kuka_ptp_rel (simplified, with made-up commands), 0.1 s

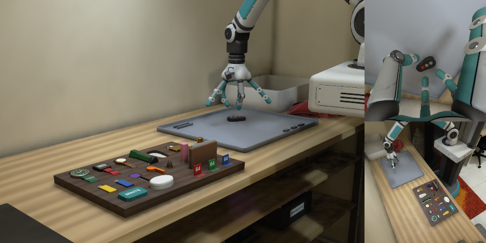R joints 30 47 89 1 45 14, 576 -298 850, 0 1 -100, 71 -71 -1, 51, tips 0 -33 147, 113 -37 129, 20 27 147, -20 27 147, -112 -36 130. Torso joints 680. Base. Camera -108 1140 1179, 52 -82 -24, -85 -53 -1

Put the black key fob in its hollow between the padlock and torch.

PTP_REL {A1 0.47, A2 1.06, A3 -0.83, A4 0.37, A5 -0.32, A6 -0.21}
